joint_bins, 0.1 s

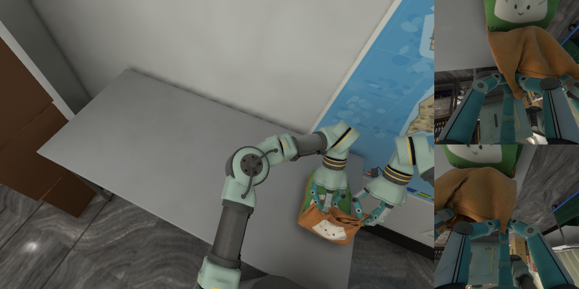R joints 117 7 -122 58 -91 141 -82, 483 -94 221, -52 -9 -85, -27 -92 27, 7, tips 0 -19 143, 7 -4 146, -7 -2 146. L joints 108 15 -104 68 -76 117 -43, 470 29 201, -51 -26 -82, 55 -83 -8, 7, tips 0 20 144, 9 1 147, -3 3 147. Torso joints 209. Base. Camera 133 259 888, 49 21 -85, 43 -90 3

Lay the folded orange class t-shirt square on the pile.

126 124 124 118 126 131 118 45 128 128 128 128 128 128 128 128 128 127 126 127 122 127 128 126 47 128 128 128 128 128 128 128 128 128 128 128 128 128
